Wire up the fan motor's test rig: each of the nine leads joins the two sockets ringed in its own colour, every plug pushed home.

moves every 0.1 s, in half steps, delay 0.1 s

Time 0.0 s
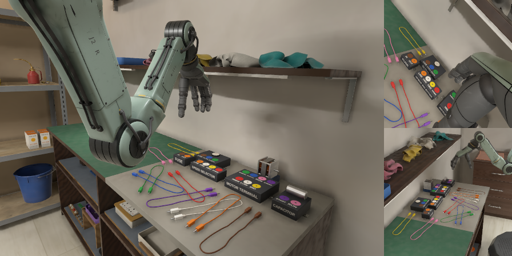C514 R499538448500600500544500590115t519487648i527625649m505626650r484626645e462541364

hold
Rm500498500
Ri497500500m500477498r500488501
Ri495500500m501448482r500451492
Ri493500499m502435455r502430465
Rm502452449r503439437
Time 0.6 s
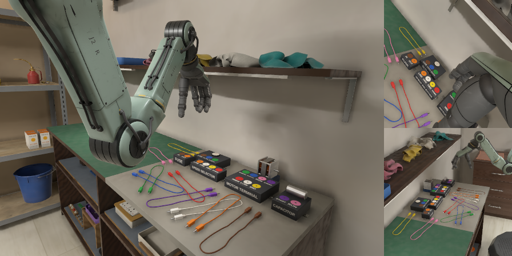C514 R499538448500600500544500590100t519487648i524624649m506587641r483594644e462541364

Rm502479463r504471444
Rm501495485
Rm501498492r500500491
Ri499500500m500499494
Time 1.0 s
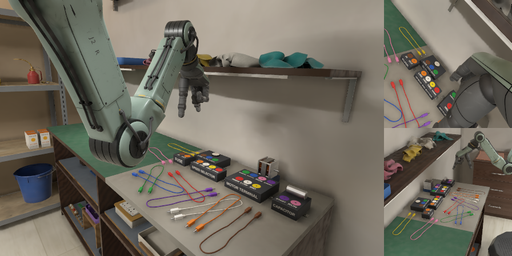C514 R499538448500600500544500590081t520487647i520621650m508553595r487549581e462541364

R496518509501502502500t500503501i500497500
R490546521504506504500t500507501i500494500
R485574532508510507500t500510501i500491500
R480594541513516512500t500511501i500491500
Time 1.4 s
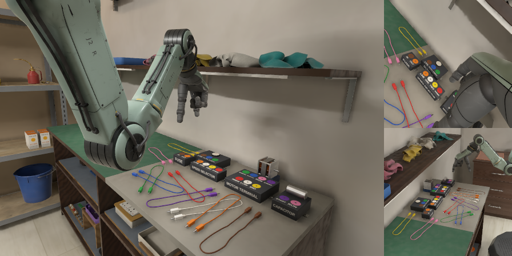C514 R497545451498600502547499588073t520492649i520615650m508552590r487549580e461542362

R478606545515522517500t500510500i500490500
R478608545519526520500t500511500i500489498
R478608545521528521500t500510500i500489492
R478608545522528522500t500509497i501490486
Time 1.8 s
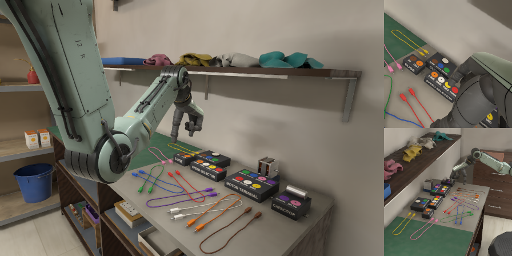C514 R492568462486598514562498579053t520505649i520602649m508552589r487549580e455545354

R478610545522528522500t500509491i502491483
R477612543521528521500t501510485i502491488
R477608543521526519500t502510482i502491494
R477606543519522515500t502509488i502490499
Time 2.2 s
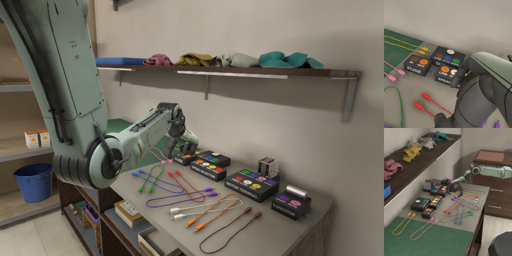C514 R487592472475591532577499564033t521518638i522588631m508552589r487549580e452547350

R479594539515518513500t501509494i501495500
R482576531509512509500t500509498i500495500
R487550520504506504500t500508500i500496500
R496520509t500505500i500496500
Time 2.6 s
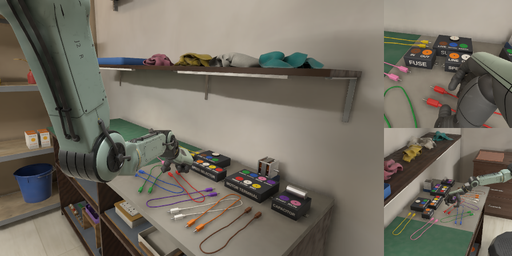C514 R482611481471586543583501555018t522529629i523580631m508552589r487549580e452546355

R499504503502502499500t500501500
R500498500t500501500
Rt500502500
Rt500501499i500497499r500500499
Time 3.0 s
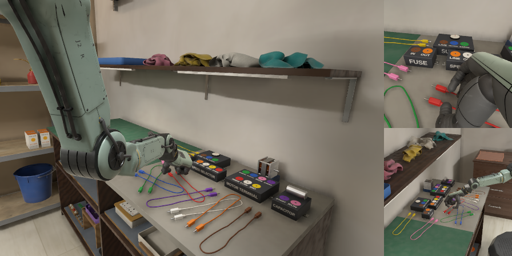C514 R482612481472585544584500554013t522533629i523578631m508552589r487549580e452545356

Rt501506497i501493497m500500497r500500497
Rt500501500i500499500m500501500r500500499
Rt500501501i500502501r500500501
hold
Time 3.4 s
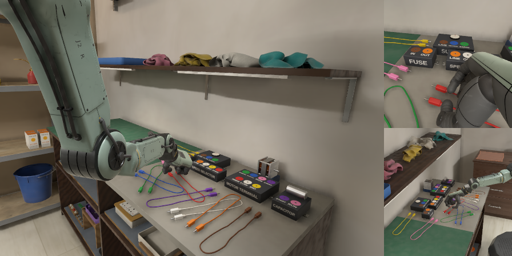C514 R482612481472585544584500554008t522537628i524574630m508552588r487549579e452545356

Rm500500501r500500501
hold
R500502500
R500508500
R502510499
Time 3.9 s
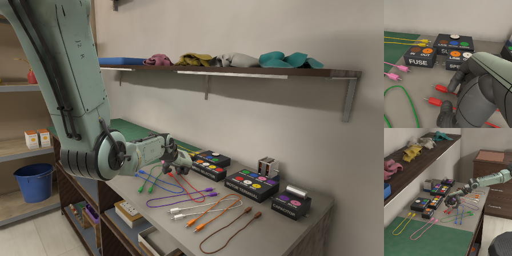C514 R482613481472585544584500554010t522536629i524577631m508553590r487549580e452545356

R502510499
R500510500497500499500
R500512500
R500510500
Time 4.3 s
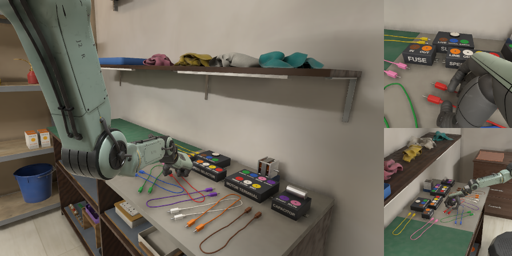C514 R482615481472586543584500554010t522536629i524577631m508553590r487549580e453545357

R502510499
R502512499
R500512500
R500510500
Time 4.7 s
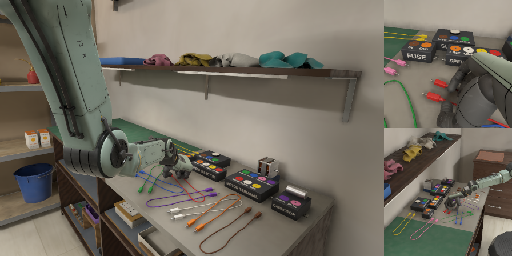C514 R482618481472586543584500554010t522536629i524577631m508553590r487549580e453545358

R499510498
R499508498
R500506500
R500504500
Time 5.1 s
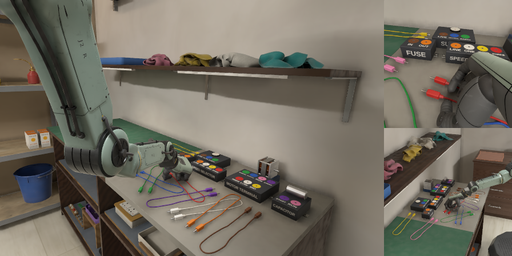C514 R482620481472586543584500554010t522536629i524577631m508553590r487549580e453545358

R500504500
R500506500
R500506500
R500506500
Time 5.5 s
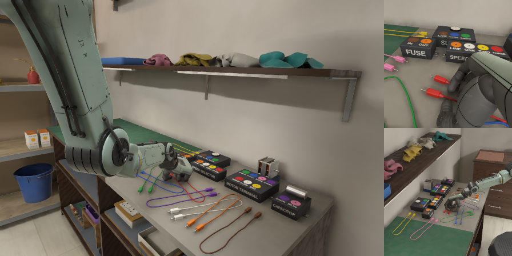C514 R482621481472586543584500554010t522536629i524577631m508553590r487549580e453544359

R500508500
R499510498
R500500500
hold
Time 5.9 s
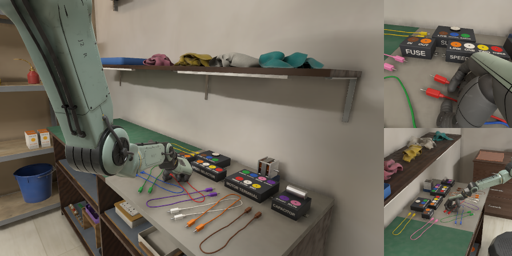C514 R482621481473586543584499554010t522536629i524577631m508553590r487548580e453544359

hold
hold
Rr499500500
hold
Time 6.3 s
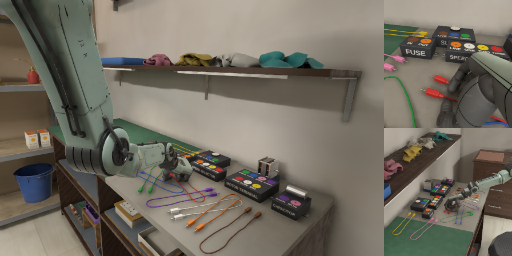C514 R482621481472586543584500554010t522536629i524577631m508553590r487548580e453544359

R497502504
R490500512
R484500521
R482500527501502502500
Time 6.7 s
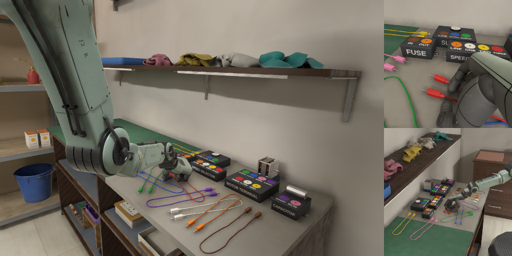C514 R481621482472586543584500554010t522536629i524577631m508553590r486548580e453544360

R485500523t500502500i500498500r501500500
R492502511500500500500t500502499i500498499m500500499
R497504504t500500499i500499500m500500501
Rt500502500i500497500m500500501
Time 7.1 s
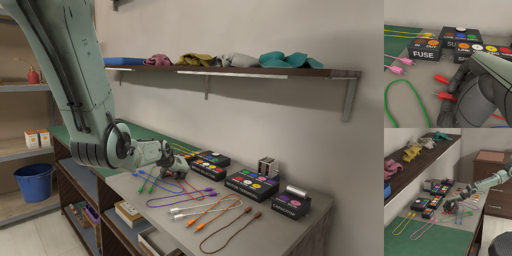C514 R479621486472586544585500553008t522537629i524576631m508553589r487548580e453543364

Rt500503500i500496500m500500501
R499504498i500495500
Rt500503500i501495500
Rt500503500i501495500
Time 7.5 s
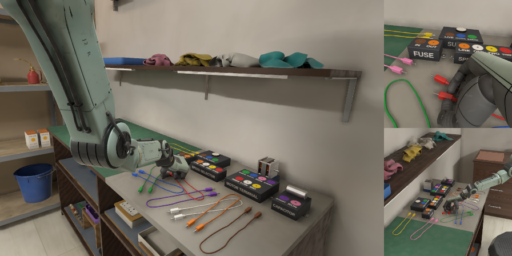C514 R479621486473586543584500553004t522539628i524572631m508552590r487548580e453543364

Ri501495500
Rt500500499i500498499
Rt501504498i501494497m500500497r500500498
Rt501509496i502491495m500499496r500500496
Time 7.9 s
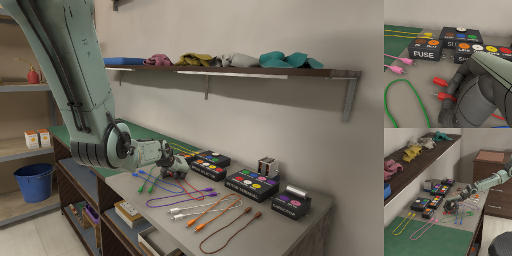C514 R479621486473586543584500554001t522541629i525569631m508552590r487548580e453543364

Rt501511496i502490495
Rt501510496m500500496r500500496
Ri501490495m500500496r500500497
Rt501510496m500500496r500500497
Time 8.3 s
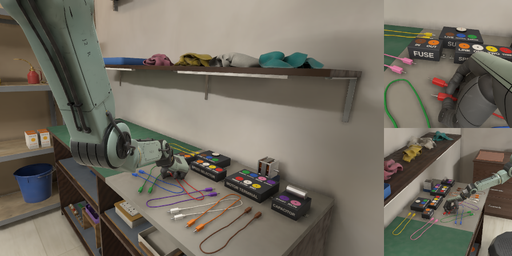C514 R479621486473586543584500554000t522542628i525568631m508552586r487549576e453543364

Ri501489494m500500496r500500497
R504496498t502513494i502487493m500500496r500501497
R515472495498500496500t502514493i503485492m500500496r500501497
R533446490495496489500t502515493m500500497r500501497
